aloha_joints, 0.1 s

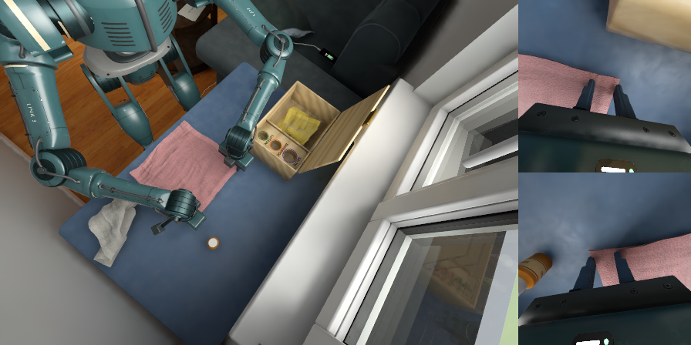R joints 56 28 -60 73 58 -92 -65, 543 -191 756, 1 0 -100, -98 -21 -1, 34. L joints 74 16 -94 79 76 -79 -13, 486 40 756, 0 1 -100, 98 21 0, 33. Torso joints 335. Base. Camera 693 -198 1576, -15 33 -93, 64 75 17
[1.290, 0.280, -1.637, 1.371, 1.328, -1.384, -0.235, 0.30, 0.984, 0.483, -1.050, 1.276, 1.013, -1.604, -1.143, 0.31, 0.335, 0.000, 0.000, 0.000]

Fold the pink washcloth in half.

[1.288, 0.279, -1.638, 1.368, 1.326, -1.381, -0.236, 0.23, 0.983, 0.483, -1.051, 1.275, 1.012, -1.602, -1.143, 0.24, 0.335, 0.000, 0.000, 0.000]
